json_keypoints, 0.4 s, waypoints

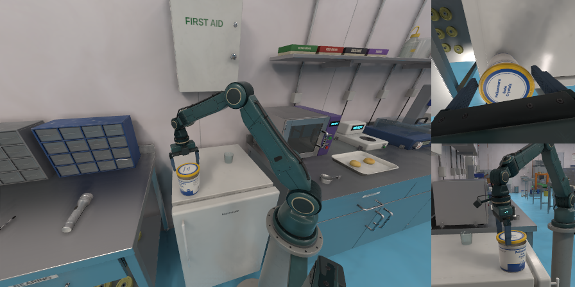R 503 -26 133, -8 0 -100, -57 -82 4, 109. Camera 67 421 548, 46 -77 -44, -86 -51 0
{"arm": {"points": [512.9, -26.0, 252.2, 539.8, 27.4, 129.7, 466.5, -78.8, 135.5]}}

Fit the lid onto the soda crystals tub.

{"arm": {"points": [513.6, -23.0, 239.5, 538.8, 29.1, 117.2, 467.9, -73.7, 122.7]}}
